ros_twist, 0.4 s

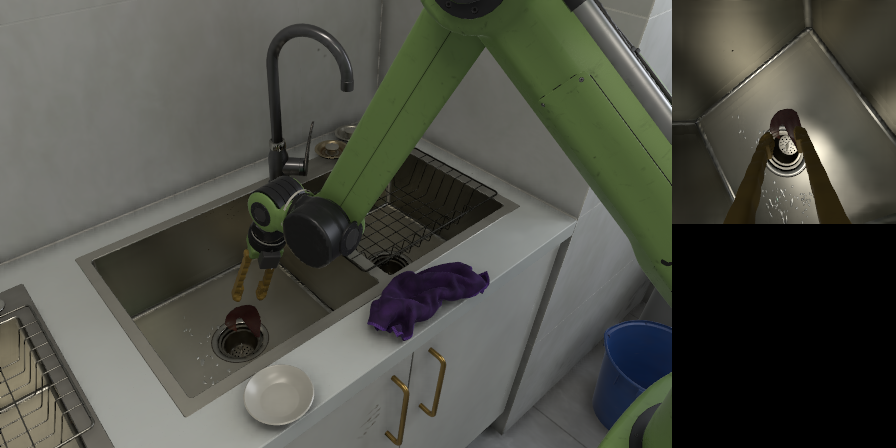R 790 181 85, 29 13 -95, -34 -91 -23, 31. Camera 91 552 865, 60 -51 -62, -64 -77 1

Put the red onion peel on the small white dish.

twist: {linear: {x: 0.039, y: -0.030, z: -0.115}, angular: {x: 0.00, y: 0.00, z: -0.04}}
gripper: {position: 0.031}
